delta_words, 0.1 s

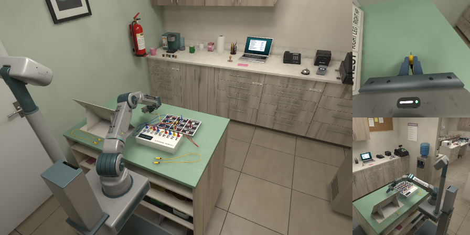R -324 938 1430, -57 64 51, 65 -3 76, 11. Base. Camera 996, -3 58 81, 100 6 0

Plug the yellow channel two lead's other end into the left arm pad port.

R right 21 up 37 near 18 tipaway 6 ccw 7 tipright 7 close 11 B500500500
